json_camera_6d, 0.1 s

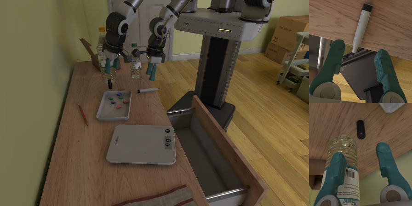R -186 -152 793, -27 68 68, -44 54 -72, 42. L -17 -124 796, -18 83 53, -27 -56 78, 42. Camera 627, 1 -81 -58
{"right": {"position": [-0.186, -0.152, 0.793], "rotation": [0.855, 0.492, -0.160, -0.444, 0.538, -0.717], "gripper": 0.042}, "left": {"position": [-0.017, -0.124, 0.796], "rotation": [-0.946, 0.008, -0.323, -0.271, -0.563, 0.781], "gripper": 0.042}}

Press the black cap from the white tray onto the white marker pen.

{"right": {"position": [-0.191, -0.134, 0.809], "rotation": [0.793, 0.565, -0.226, -0.543, 0.488, -0.684], "gripper": 0.042}, "left": {"position": [-0.020, -0.109, 0.808], "rotation": [-0.952, -0.027, -0.306, -0.238, -0.566, 0.789], "gripper": 0.042}}
